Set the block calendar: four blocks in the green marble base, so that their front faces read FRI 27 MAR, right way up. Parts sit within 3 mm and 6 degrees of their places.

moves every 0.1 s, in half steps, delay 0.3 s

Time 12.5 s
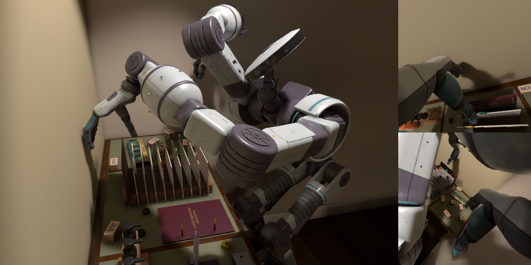C525 R521579586500600499411500454119t521486652i530630654m506630655e507529500 L431603467499600501588500547119t521514652i530370654m506370654e529582397

hold
B500501501
B500504503
B500509507
B500513510
B500518514
B500522516
B499525519
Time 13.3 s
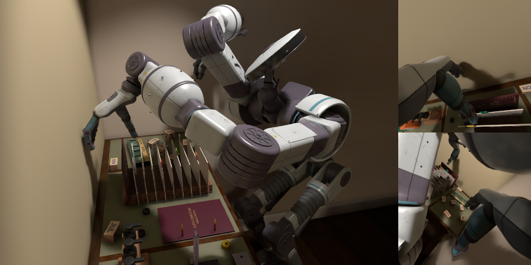C525 R521579584500600499412500453119t521486652i530630654m506630655e508529497 L432603465500600500588500548119t521514652i530370654m506370654e531582395

B499528522
B499532525
B499535527
B499537528
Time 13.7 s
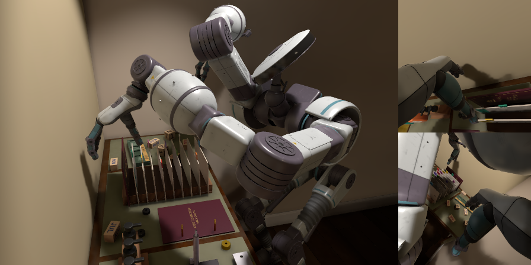C525 R523579572500600499414500449119t521486652i530630654m506630655e514529486 L440603449500600500586500552119t521514652i530370654m506370654e542582384

B499538530
B499539531
B499540531
B499541531
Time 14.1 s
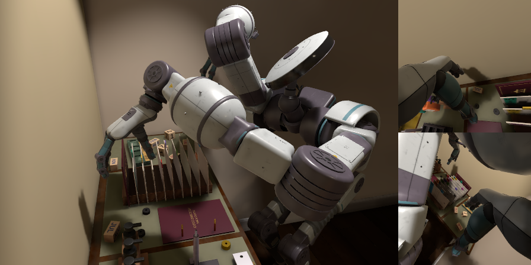C525 R528579554500600499418500443119t521486652i530630654m506630655e526529466 L454603424499600500582500558119t521514652i530370654m506370654e561582367

B499541531
B499539531
B499538530
B499536529
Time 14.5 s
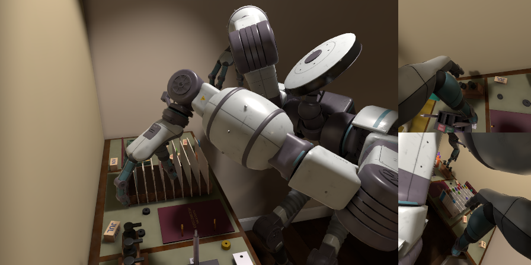C525 R535579532500600499423500436119t521486652i530630654m506630655e541529445 L473603397499600500576500565119t521514652i530370654m506370654e584582349

B499535527
B499532524
B499529522
B500525520
